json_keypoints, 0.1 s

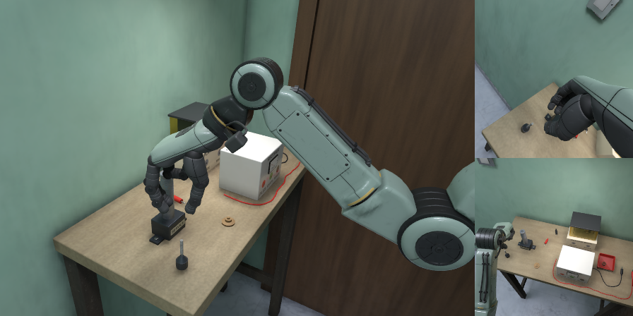R 689 171 138, 0 -1 -100, 93 37 0, 26, tips 19 34 149, 31 79 150, 8 79 150, -13 48 79. Camera 359 542 484, 44 -77 -45, -85 -52 6
{"arm": {"points": [688.6, 172.5, 257.6, 667.5, 162.8, 137.6, 710.6, 179.8, 137.6], "thumb": [19.3, 33.6, 148.9], "index": [30.7, 78.9, 150.1], "middle": [8.5, 78.9, 149.8], "ring": [-13.4, 48.4, 79.3]}}

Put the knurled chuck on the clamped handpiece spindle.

{"arm": {"points": [674.1, 181.3, 226.5, 654.3, 168.8, 106.5, 693.6, 193.9, 106.5], "thumb": [19.2, 33.6, 148.9], "middle": [8.4, 78.8, 149.9], "ring": [-13.4, 48.4, 79.4]}}
